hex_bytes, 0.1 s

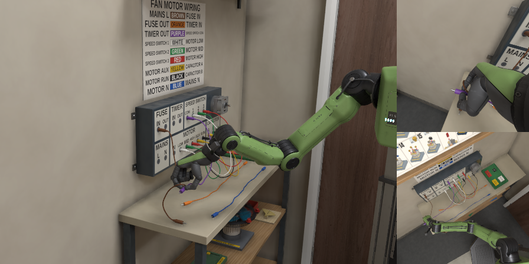R -39 519 1226, -20 93 -31, -89 -4 45, 1, tips 17 34 107, 19 55 109, 6 45 63, -11 43 57. Base. Camera 647, 1 25 97, 100 -2 0

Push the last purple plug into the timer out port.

7C587A8827FE7E17D6FEE8008008008017F3800800800800800800800800800800
